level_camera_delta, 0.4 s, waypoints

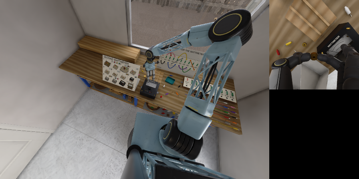R 146 779 646, 1 100 0, 27 0 -96, 18, tips 0 -22 158, 30 95 176, 0 19 159, -30 95 176. Base. Camera 1663, 0 87 49, 100 0 0

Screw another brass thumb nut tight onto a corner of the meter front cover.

R448489355500500501485t500505498i500500500m500492496r500500500 B500500500
